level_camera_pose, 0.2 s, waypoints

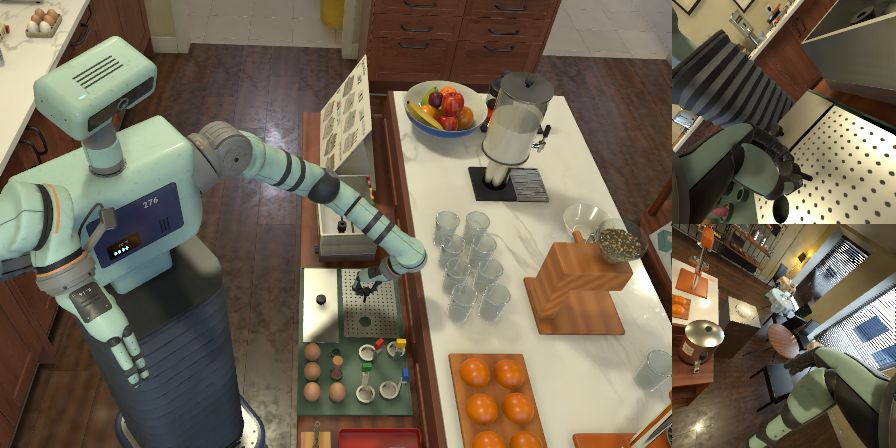R -237 684 387, 0 100 0, 66 0 -75, 81, tips 13 -10 103, 18 89 104, 3 90 105. L 158 1342 966, 0 100 0, 100 0 2, 15, tips 13 -25 104, 18 -52 105, 3 -52 105. Base. Camera 1420, 4 74 67, 100 -5 0
R441671347500600500566500425081t500500500i500500500m500500500 L540835491500600500600500502015t500500500i500500500m500500500 B500500500

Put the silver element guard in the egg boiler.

L540818492500600500600500502000t501484495i499510497m500504499 B501500499
